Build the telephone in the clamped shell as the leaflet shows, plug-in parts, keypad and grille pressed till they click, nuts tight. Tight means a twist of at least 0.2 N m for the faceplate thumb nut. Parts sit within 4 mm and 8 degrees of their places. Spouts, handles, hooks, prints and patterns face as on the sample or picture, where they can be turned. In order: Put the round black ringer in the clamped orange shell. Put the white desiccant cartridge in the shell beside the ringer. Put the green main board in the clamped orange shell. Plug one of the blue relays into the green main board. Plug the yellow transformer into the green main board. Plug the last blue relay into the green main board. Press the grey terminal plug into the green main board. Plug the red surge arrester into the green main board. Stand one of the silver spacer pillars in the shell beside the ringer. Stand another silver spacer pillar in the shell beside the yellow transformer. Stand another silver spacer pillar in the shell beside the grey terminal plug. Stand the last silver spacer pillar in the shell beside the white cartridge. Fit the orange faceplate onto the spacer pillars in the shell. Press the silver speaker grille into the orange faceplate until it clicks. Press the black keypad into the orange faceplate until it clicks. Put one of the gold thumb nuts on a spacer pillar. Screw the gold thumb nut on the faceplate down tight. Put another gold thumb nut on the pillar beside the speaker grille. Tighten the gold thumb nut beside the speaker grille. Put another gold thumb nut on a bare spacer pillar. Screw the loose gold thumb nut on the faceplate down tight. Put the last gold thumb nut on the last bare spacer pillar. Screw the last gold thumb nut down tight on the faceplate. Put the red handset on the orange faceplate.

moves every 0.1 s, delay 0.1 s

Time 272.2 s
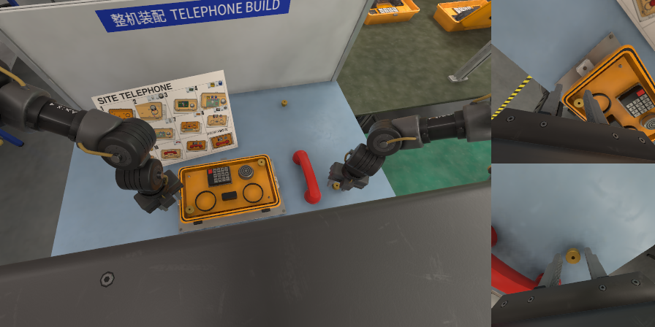C563 R581690317500600500594500466043e627578311 L441663294500600500572500570041e390564311

hold
hold
hold
hold
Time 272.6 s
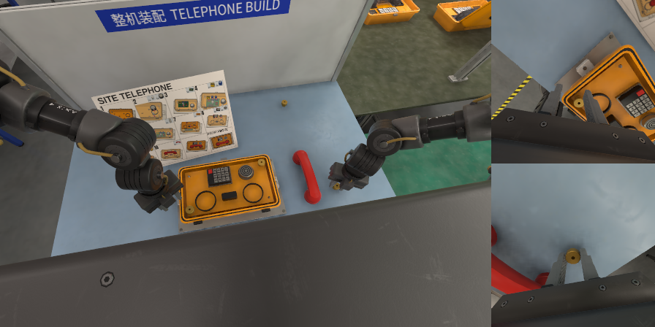C563 R581690317501600500594500467026e627578311 L441663294500600500572500570041e390564311

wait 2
R499491500
R498481499500499500500
R492465498500495500500
R484453495499490500500
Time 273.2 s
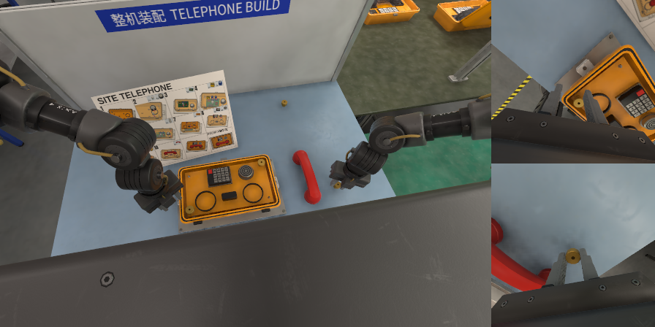C563 R581686317500600500595500468026e628576310 L441663294500600500572500570041e390564311

R467449493499481500500e484478523
R451454489499472500500e465483538
R437466486500464500500e443494549
R430479484500459500500e425502552
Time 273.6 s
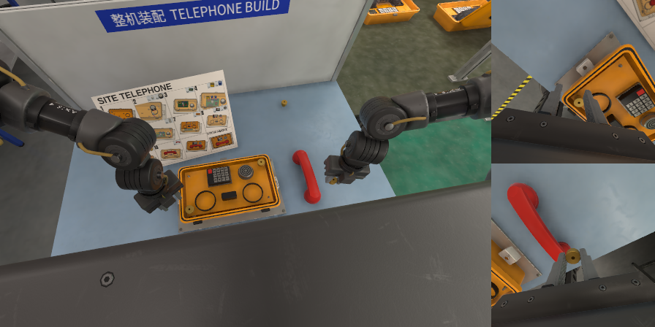C563 R564666313500600500600500502026e617568323 L441663295500600500572500570041e390564311

R428490483500457500500e412508548
R428496483500458500500e406510539
R430500483499459500500e407510528
R434501484499462500500e410503519
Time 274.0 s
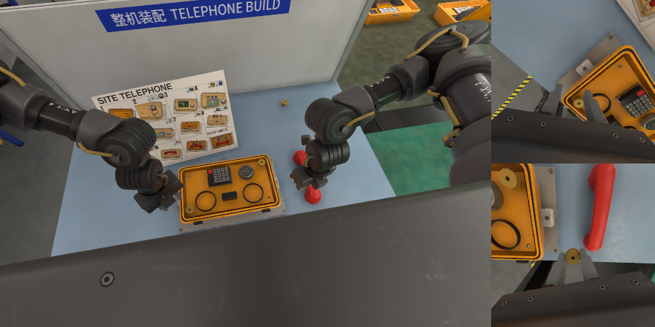C563 R540664307500600500587500549026e592570336 L441663294500600500572500570041e390564311

R444502487500467500500e422496512
R456503490500474501500e441496504
R473506493500484501500
R488509497500493501500
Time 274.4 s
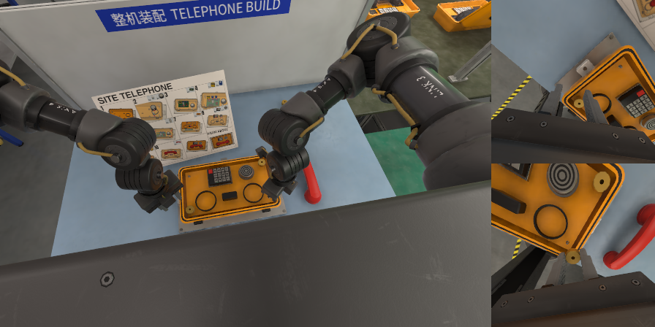C563 R519665302500600500558500581026e559571341 L441663295500600500572500570041e391564311

R497509499
R500506500
R500502500500500500500
hold
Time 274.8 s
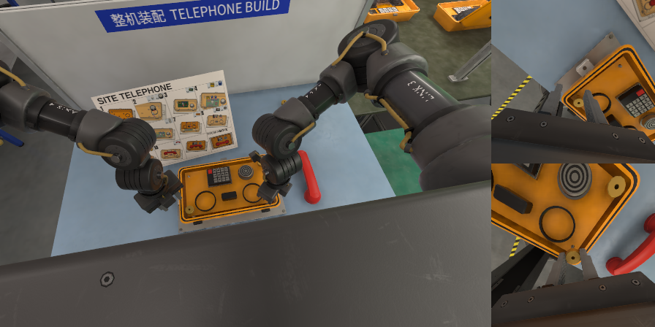C563 R517668302499600500557501582026e558573341 L441663294500600500572500570041e390564311

hold
hold
hold
R500501500
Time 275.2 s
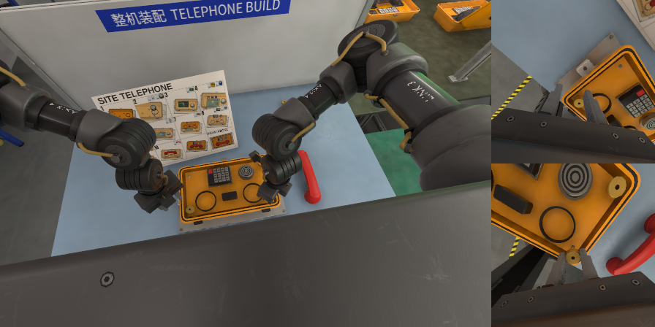C563 R517668302500600500557501582026e558573341 L441663294500600500572500570041e390564311

R499503500
R498506500
R498508500
R499508500
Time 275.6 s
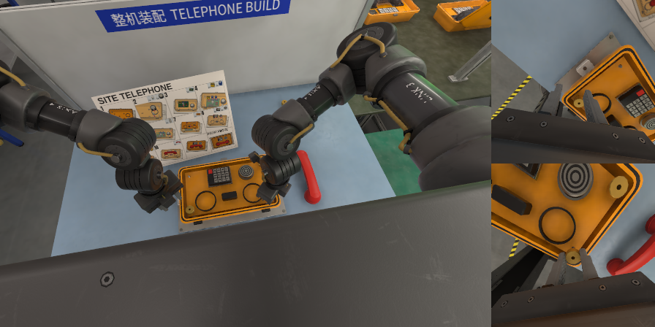C563 R517670302500600500557501582026e558575340 L441663294500600500572500570041e390564311

R500508500501500500500
R501506500
R501504499500502500500
R500502500500515500500
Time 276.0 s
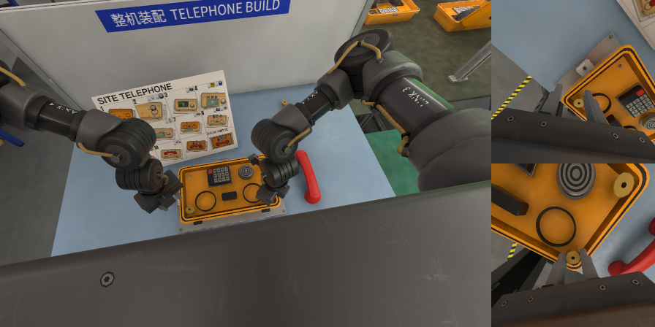C563 R517672302500600500557500582026e558577340 L441663295500600500572500570041e390564311

R500502500500531500500
R500502500500548500500
R500502499500560500500
R500502499500566500500e502507498
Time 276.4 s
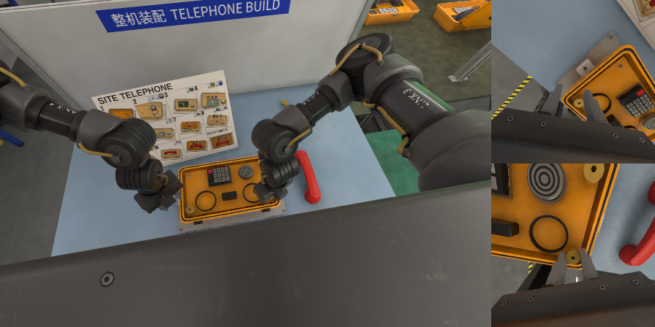C563 R517672302500600501592500540026e559579339 L441663295500600500572500570041e390564311

R500502499500567500500
R500502499500567500500
R500502499500568500500e498499501
R500502499500568500500e496494503
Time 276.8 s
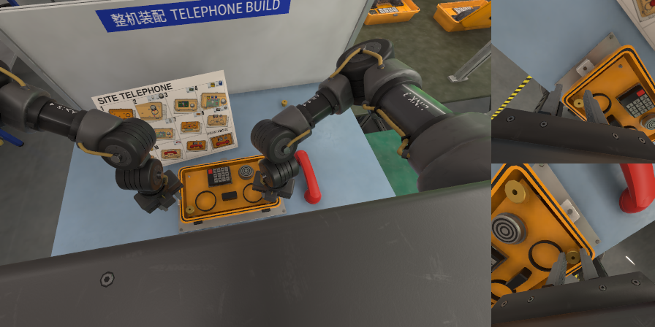C563 R517672302500600501589500454026e559580339 L441663294500600500572500570041e390564311

R500502499500567500500
R500502499500567500500e502504499
R500502499500567501500
R500502499500567500500
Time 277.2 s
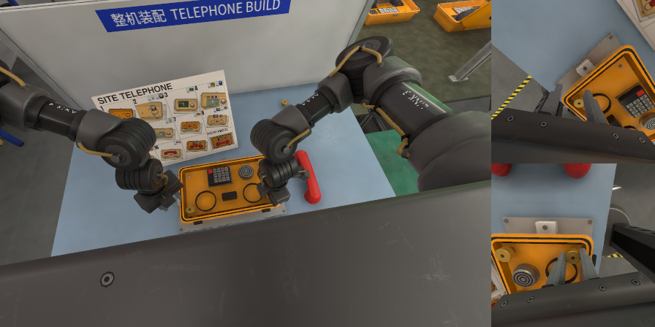C563 R517672302500600500532500405026e559580339 L441663294500600500572500570041e390564311

R500502499500567500500e499500500
R500502499500558500500e495494502
R500502499500547500500
R500502499500528500500
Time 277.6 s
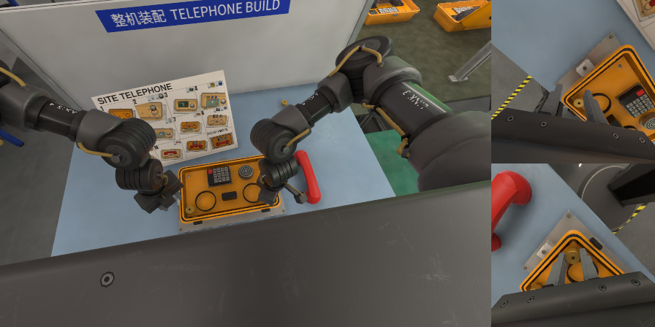C563 R517672302500600500447500415026e559579339 L441663294500600500572500570041e390564311

R500502499500513500500
hold
hold
hold
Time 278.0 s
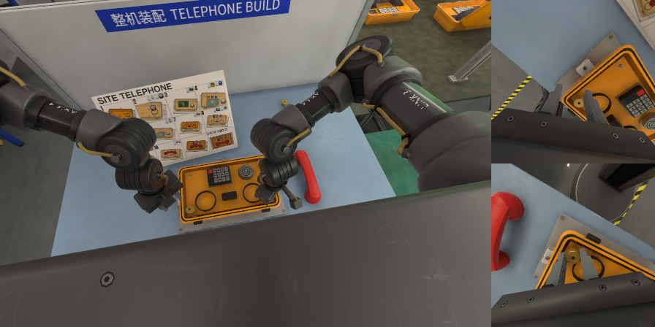C563 R517672302500600500438500422026e559579339 L441663294500600500572500570041e390564311

R500500500
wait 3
R500501499500488500510
R500502499500473500508
R501502499500455500500
R501501499500443500500
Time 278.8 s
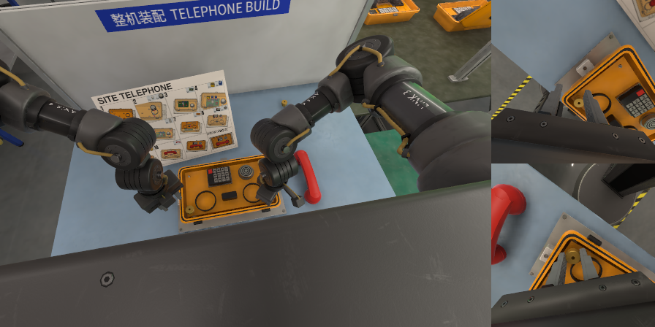C563 R517672302500600500457500410034e559579339 L441663295500600500572500570041e390564311

R501500500500436500500e497494502
R501499501500434500500
R501499501500434500500e496492502
R501500500500434500500
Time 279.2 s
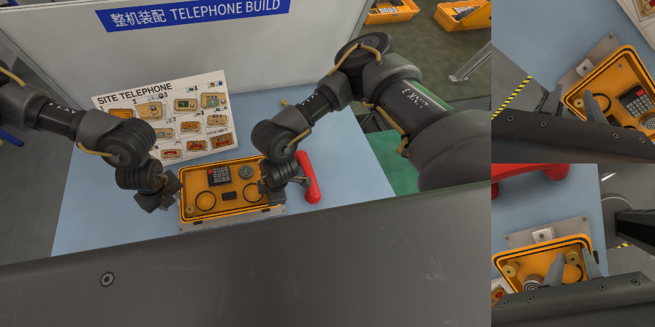C563 R517672302500600500538500408034e558577340 L441663294500600500572500570041e390564311

R500500500500433500500e496492503
R500500501500433500500
R500499501500434500500
R499500500500433500500e495494501
